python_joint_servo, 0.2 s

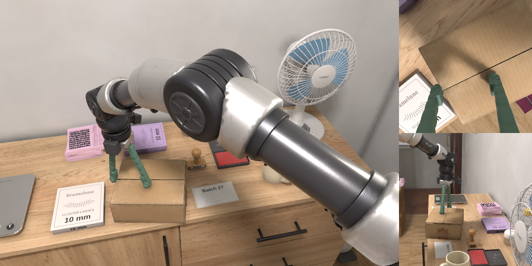R joints -39 69 -7 54 5 60 60, 594 398 94, -2 -5 -100, -44 -89 5, 83. Torso joints 262. Camera -14 335 739, 75 -16 -64, -21 -98 0
arm.servo_j([-0.681, 1.196, -0.118, 0.937, 0.084, 1.044, 1.055])
arm.gripper.move(0.083)
torso.move(0.262)

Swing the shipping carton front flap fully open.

arm.servo_j([-0.660, 1.160, -0.097, 1.023, 0.100, 0.949, 1.025])
arm.gripper.move(0.081)
